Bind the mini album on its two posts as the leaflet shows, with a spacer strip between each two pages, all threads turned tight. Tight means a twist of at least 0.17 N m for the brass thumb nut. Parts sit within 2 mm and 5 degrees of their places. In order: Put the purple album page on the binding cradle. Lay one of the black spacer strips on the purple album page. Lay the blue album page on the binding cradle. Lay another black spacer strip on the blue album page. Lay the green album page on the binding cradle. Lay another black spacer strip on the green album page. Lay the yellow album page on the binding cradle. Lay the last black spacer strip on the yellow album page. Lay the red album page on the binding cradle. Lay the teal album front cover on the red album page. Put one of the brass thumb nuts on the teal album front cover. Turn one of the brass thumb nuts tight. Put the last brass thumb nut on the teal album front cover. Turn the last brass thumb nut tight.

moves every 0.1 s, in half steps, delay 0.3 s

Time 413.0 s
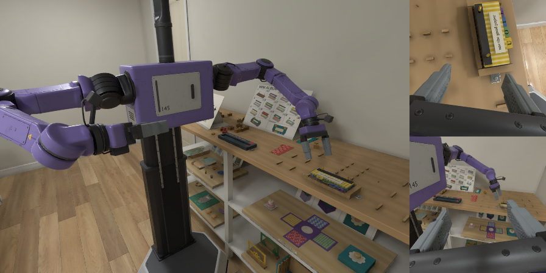C521 R464545390572507569568477431094e355529399 L610609466508589456401501483086e570523559

L460504621532572496500
L458504623533572491500e466458524
L459504625532570489500e461448523
L459504625529568486500
L461504620525562487500
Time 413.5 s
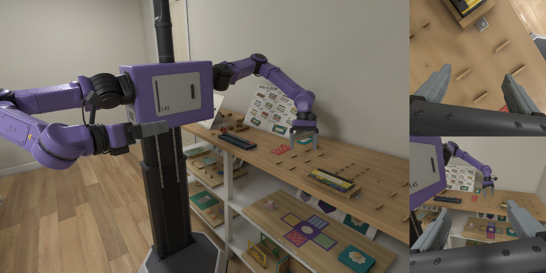C521 R464545390572507569568477431094e355529399 L602609488493596474405501530086e564517565

L465508612521556487500
L470514600517548488500
L474522582513538489500
L481532563510530492500
L486532542508522493500e495486497
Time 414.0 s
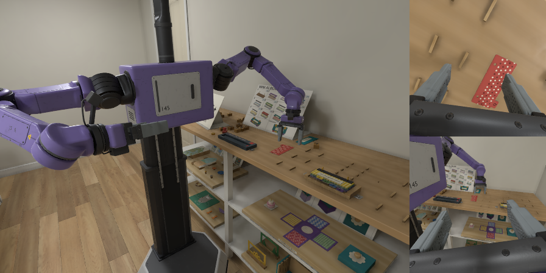C521 R464545390572507569568477431094e355529399 L595610510495600493425501566086e555508570

hold
hold
hold
hold
hold
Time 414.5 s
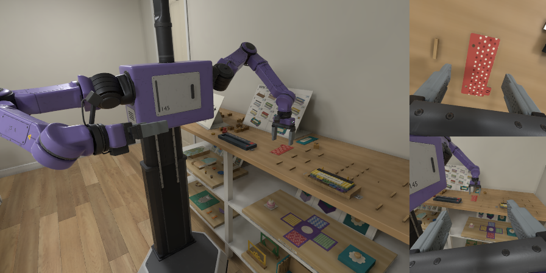C521 R464545390572507569568477431094e355529399 L592615521500600500438500578086e553505570

L503520503500500500480
L508540506
L511556507
L509558508
L506548504
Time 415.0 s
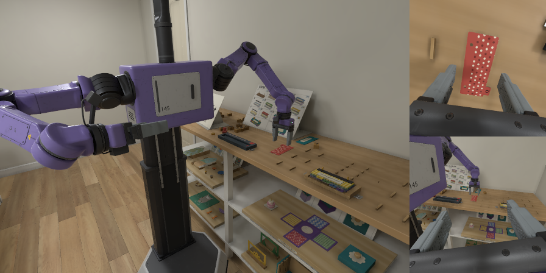C521 R464545390572507569568477431094e355529399 L592617521500600500438500578066e554506570

L503536503
L501522502500500500500
hold
hold
L500502500
